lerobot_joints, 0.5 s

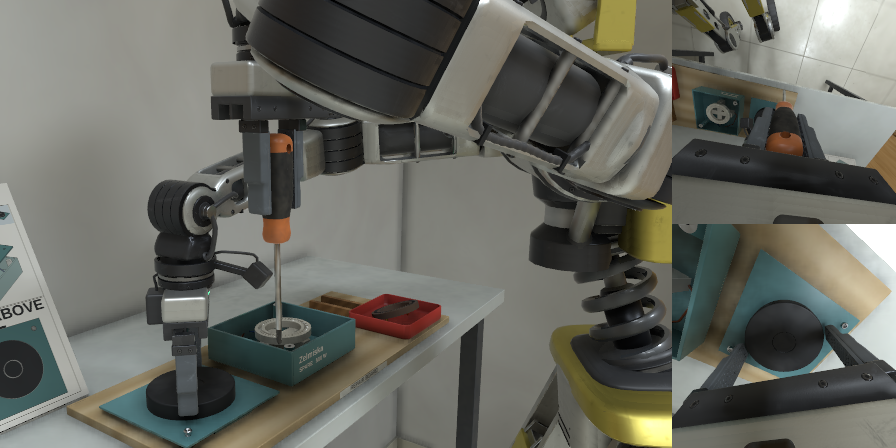R joints 85 -7 -102 58 -88 78 -133, 478 83 46, 1 0 -100, -31 95 -1, 109. L joints 108 50 -80 118 112 -105 46, 348 179 283, -1 0 -100, 45 89 0, 33. Torso joints 409. Base. Camera 220 721 368, 13 -97 -19, -99 -13 0
{"right_j1.pos": 85.2, "right_j2.pos": -7.4, "right_j3.pos": -102.0, "right_j4.pos": 57.7, "right_j5.pos": -88.3, "right_j6.pos": 77.9, "right_j7.pos": -132.6, "right_grip.pos": 99, "left_j1.pos": 108.1, "left_j2.pos": 49.6, "left_j3.pos": -80.1, "left_j4.pos": 117.7, "left_j5.pos": 112.4, "left_j6.pos": -104.9, "left_j7.pos": 45.5, "left_grip.pos": 30, "t1.pos": 409.2, "forward.pos": 0.0, "left.pos": 0.0, "turn_left.pos": 0.0}

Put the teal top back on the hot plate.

{"right_j1.pos": 84.3, "right_j2.pos": -7.6, "right_j3.pos": -102.5, "right_j4.pos": 57.1, "right_j5.pos": -88.8, "right_j6.pos": 77.1, "right_j7.pos": -132.8, "right_grip.pos": 99, "left_j1.pos": 108.1, "left_j2.pos": 49.6, "left_j3.pos": -80.1, "left_j4.pos": 117.7, "left_j5.pos": 112.4, "left_j6.pos": -104.9, "left_j7.pos": 45.5, "left_grip.pos": 21, "t1.pos": 409.2, "forward.pos": 0.0, "left.pos": 0.0, "turn_left.pos": 0.0}
